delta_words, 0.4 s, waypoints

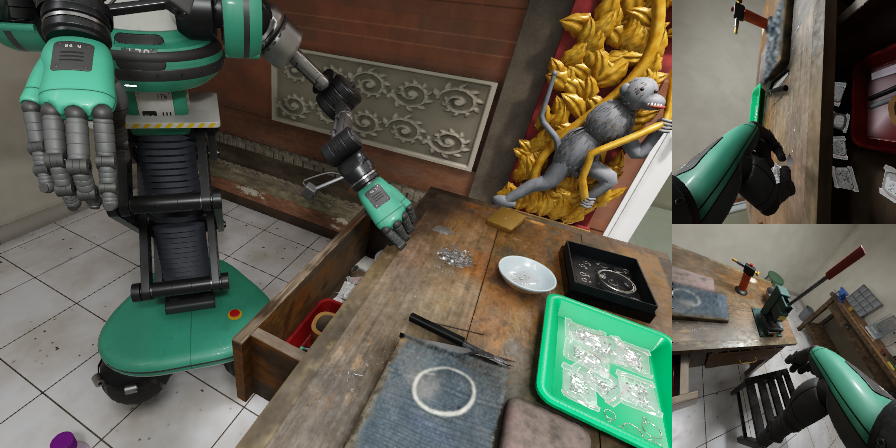R -232 195 378, 0 100 0, 29 0 -96, 96, tips 15 -12 123, 20 106 124, 4 96 125, -13 102 122, -28 103 103. L 162 422 615, 52 83 20, -37 1 93, 1, tips 18 -34 106, 18 -57 108, 6 -44 67, -10 -42 60, -21 -40 55. Camera 461, 5 53 84, 100 -8 0

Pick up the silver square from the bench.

R right 0 close 24i496500500m502448450r502439448l506436460 L right 0 close 1t500497499i501503499m500500500r500500500l500500499
